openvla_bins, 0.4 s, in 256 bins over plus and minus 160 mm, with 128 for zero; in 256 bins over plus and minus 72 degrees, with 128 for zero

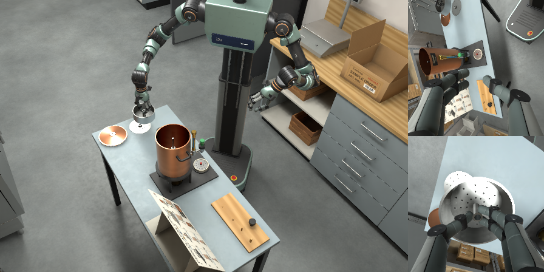R -356 -152 2053, -4 71 70, 88 36 -32, 7, tips 0 -13 145, 12 12 146, -12 11 147. L 247 -137 1726, -60 59 54, 78 26 57, 23, tips 0 21 145, 12 -20 147, -12 -20 146. Base. Camera 2363, 3 -69 -73

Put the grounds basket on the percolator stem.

136 135 53 123 123 124 0 128 128 128 128 128 128 128 128 128 128 129 128 128 128 128 48 128 128 128 128 128 128 128 128 128 128 128 128
